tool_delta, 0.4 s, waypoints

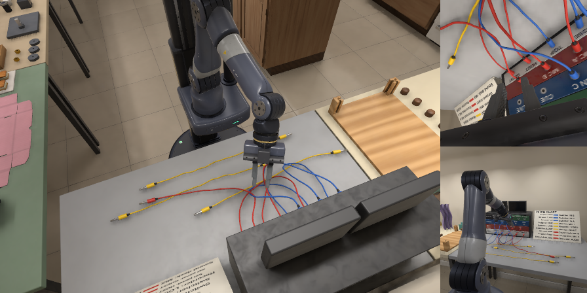R 75 714 371, -9 81 -57, 99 -1 -16, 27. Base. Camera 886, -5 82 58, 100 6 0

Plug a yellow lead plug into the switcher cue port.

R552395511530500542500 B500500500
